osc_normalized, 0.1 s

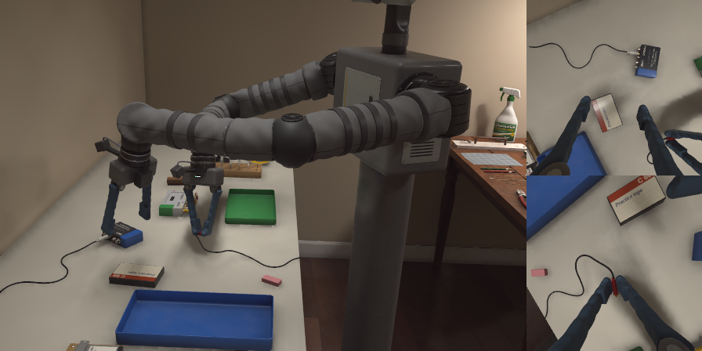R 513 -19 64, 8 24 -97, 72 -69 -11, 9. L 698 20 134, 14 -21 -97, -83 -56 0, 92. Camera 769 1151 652, -32 -88 -34, -95 33 3

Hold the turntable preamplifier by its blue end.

[-0.003, -0.110, 0.026, 0.082, -0.026, -0.040, 1.00, -0.024, -0.116, -0.058, 0.000, 0.000, 0.000, -0.48]
